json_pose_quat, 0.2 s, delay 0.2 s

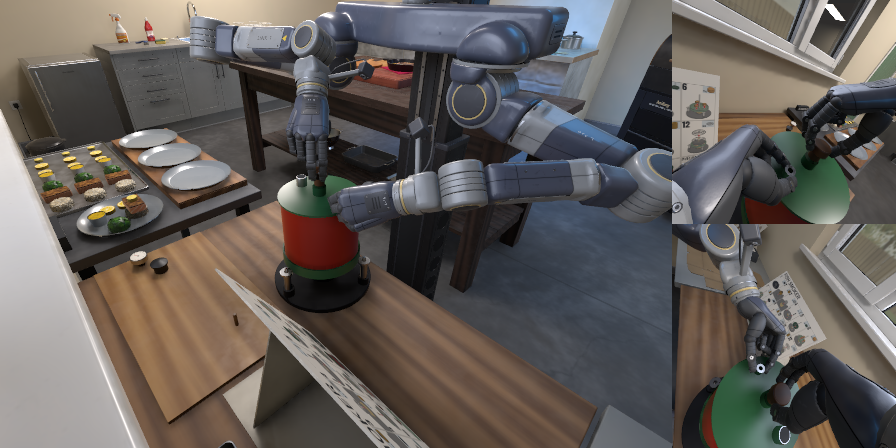R 340 37 284, 1 0 -100, 71 70 0, 27, tips 15 26 124, 24 68 125, 6 68 125, -10 43 56, -22 42 51. L 342 98 243, -23 -84 -50, -96 26 0, 5, tips 16 -31 125, 16 -58 126, 7 -45 63, -10 -43 56, -22 -42 51. Base. Camera 741 526 582, -56 -61 -56, -74 67 0
{"right": {"position": [0.340, 0.037, 0.284], "rotation": [0.003, 0.386, 0.922, 0.001], "gripper": 0.027, "thumb": [0.015, 0.026, 0.124], "index": [0.024, 0.068, 0.125], "middle": [0.006, 0.068, 0.125], "ring": [-0.010, 0.043, 0.056], "little": [-0.022, 0.042, 0.051]}, "left": {"position": [0.342, 0.098, 0.243], "rotation": [0.398, 0.524, -0.689, 0.305], "gripper": 0.005, "thumb": [0.016, -0.031, 0.125], "index": [0.016, -0.058, 0.126], "middle": [0.007, -0.045, 0.063], "ring": [-0.010, -0.043, 0.056], "little": [-0.022, -0.042, 0.051]}, "base": [0.000, 0.000, 0.000]}

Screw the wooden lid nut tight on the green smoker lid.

{"right": {"position": [0.340, 0.038, 0.285], "rotation": [0.000, 0.696, 0.718, 0.000], "gripper": 0.011, "thumb": [0.016, 0.035, 0.122], "index": [0.023, 0.064, 0.124], "middle": [0.006, 0.063, 0.124], "little": [-0.021, 0.042, 0.051]}, "left": {"position": [0.343, 0.098, 0.242], "rotation": [0.397, 0.525, -0.689, 0.304], "gripper": 0.000, "thumb": [0.016, -0.046, 0.120], "index": [0.018, -0.043, 0.120], "middle": [0.007, -0.046, 0.063], "little": [-0.021, -0.042, 0.051]}}
